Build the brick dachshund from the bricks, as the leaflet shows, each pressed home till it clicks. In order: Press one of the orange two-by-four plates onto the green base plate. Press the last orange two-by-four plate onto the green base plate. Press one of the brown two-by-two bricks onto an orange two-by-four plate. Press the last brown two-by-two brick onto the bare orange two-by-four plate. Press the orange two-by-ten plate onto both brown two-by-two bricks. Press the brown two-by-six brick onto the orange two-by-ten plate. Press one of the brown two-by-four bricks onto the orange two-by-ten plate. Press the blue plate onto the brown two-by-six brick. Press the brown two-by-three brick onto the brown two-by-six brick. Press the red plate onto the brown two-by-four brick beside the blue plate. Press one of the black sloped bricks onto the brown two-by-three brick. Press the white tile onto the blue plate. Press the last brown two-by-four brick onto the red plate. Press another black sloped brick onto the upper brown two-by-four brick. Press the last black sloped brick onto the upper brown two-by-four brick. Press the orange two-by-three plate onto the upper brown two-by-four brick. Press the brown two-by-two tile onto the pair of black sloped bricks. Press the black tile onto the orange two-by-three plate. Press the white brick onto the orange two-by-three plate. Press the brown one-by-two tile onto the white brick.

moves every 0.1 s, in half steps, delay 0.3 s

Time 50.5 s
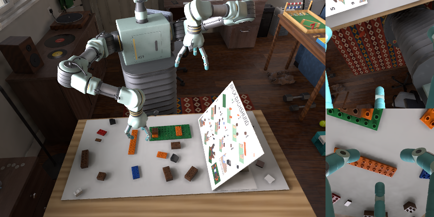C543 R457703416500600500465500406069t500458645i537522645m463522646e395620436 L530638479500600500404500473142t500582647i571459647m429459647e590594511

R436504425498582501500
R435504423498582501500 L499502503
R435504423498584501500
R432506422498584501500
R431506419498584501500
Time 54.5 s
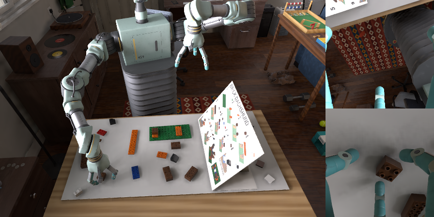C543 R422717374500600500402500519063t500457645i533519647m468519647e394638436 L529638479500600500404500473142t500582647i571459647m429459647e590594511

Ri493496501m507496501
Ri491495500m509495500
Ri490495499m510494498
Ri490495498m511494498
Ri488495497m512495497
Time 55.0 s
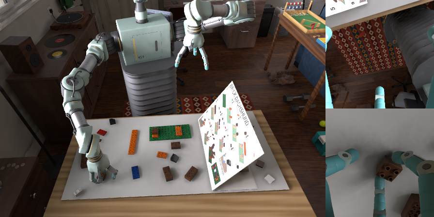C543 R422717374500600500402500519047t500457645i523512649m478512650e394638436 L529638479500600500404500473142t500582647i571459647m429459647e590594511

hold
Ri488498497m511498497
hold
Rm511499497
R503488507500498500500
R507464510500494500500
R529448527500484500500
R559450551500470500500
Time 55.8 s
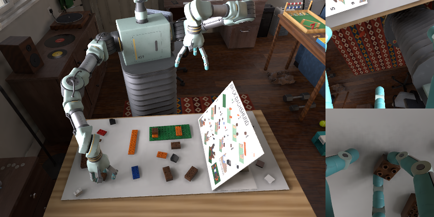C543 R422717374500600500402500519044t500457645i522509650m479509650e394638436 L529638479500600500404500473142t500582647i571459647m429459647e590594511

R592464578500454500500
R611480594500440500500
R623488600500430500500
R626494603500424500500
R627496605500420500500
